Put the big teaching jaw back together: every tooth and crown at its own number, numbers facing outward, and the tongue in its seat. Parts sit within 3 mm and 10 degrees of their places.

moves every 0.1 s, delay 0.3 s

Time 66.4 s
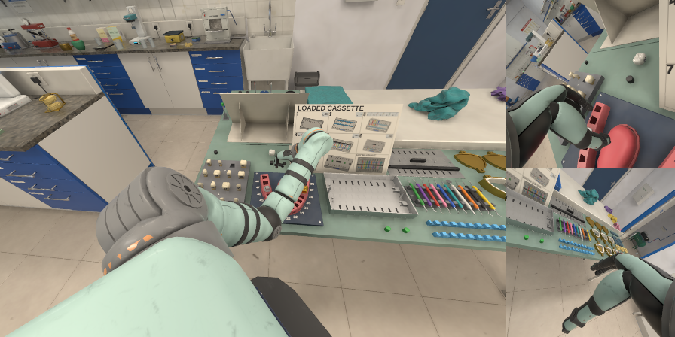C548 R615598249499600500578501562080t513490603i518589604m503590605e559613224 L523634372500600501587501451031t513491604i513431606m505463562e500614303 E552545

L495498524500518499500e471496526
L496498524500518499500
L496498525500519499500
L495499525500519499500
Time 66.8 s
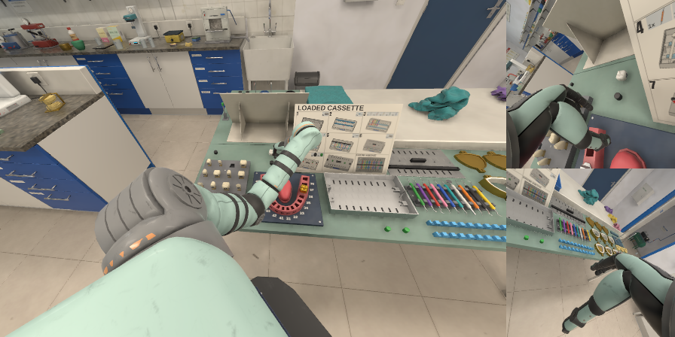C548 R615598248499600500578501562080t513490603i518589604m503590605e559613224 L521633383499600500570500428032t513491604i513430606m505463563e490614313 E552545

L495498524501518499500
L496498524501518499500
L496498525500519499500
L495499525500519499500
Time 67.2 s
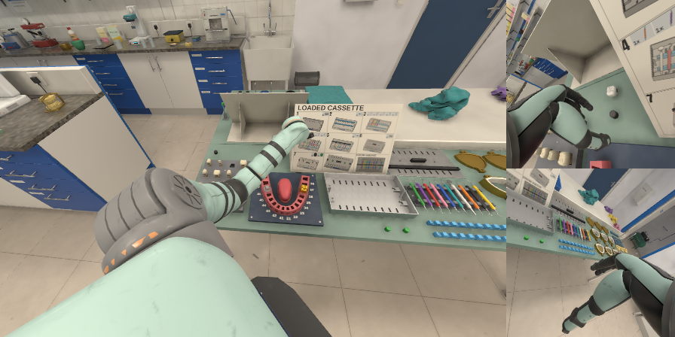C548 R615598248499600500578501562080t513490603i518589604m503590605e559613224 L520633395499600500546500411032t513491604i513430606m505463563e478610324 E552545

L495502524500519499500
L496505523500519499500
L497509520500518499500
L497513516500518498500
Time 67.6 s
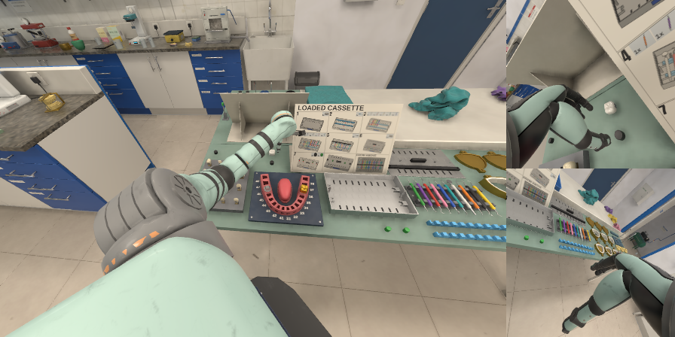C548 R615597248499600500578501562080t513490603i518589604m503590605e559613224 L518634406499600500519500402032t513491604i513430606m505463563e468603333 E552545

L498515511501516498500
L499516505501513499500
L499516501500508499500
L499514499
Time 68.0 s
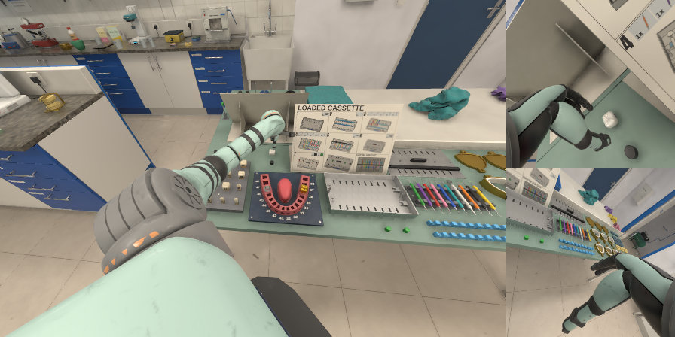C548 R615598248499600500578501562080t513490603i518589604m503590605e559613224 L517639415499600499491499400032t513491604i513430606m505463563e463598337 E552545

L500507498
hold
hold
hold
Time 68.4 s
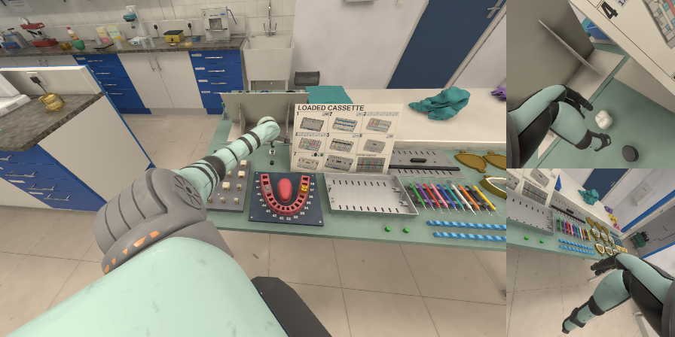C548 R615597248499600500578501562080t513490603i518589604m503590605e560613224 L516647416500600499481499402032t513491604i513430606m505463563e462598337 E552545

hold
hold
L500498498
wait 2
L499503505
L499508512501500501500
L499510514
L499511513
